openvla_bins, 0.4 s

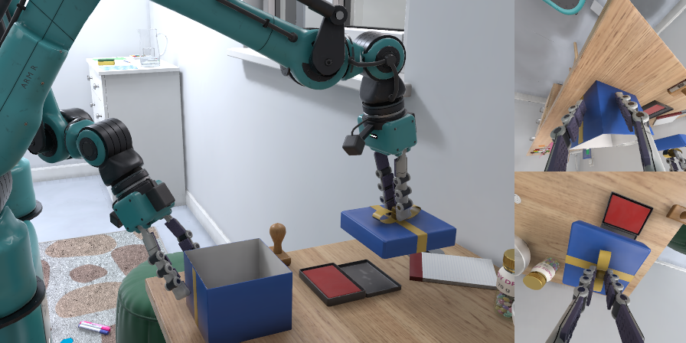R 233 57 896, 22 89 39, -46 -26 85, 17. L -108 170 862, 53 85 3, 40 -28 87, 58. Camera 473, -1 -95 -30

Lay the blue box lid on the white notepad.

187 150 157 129 130 129 19 128 128 128 128 128 128 128
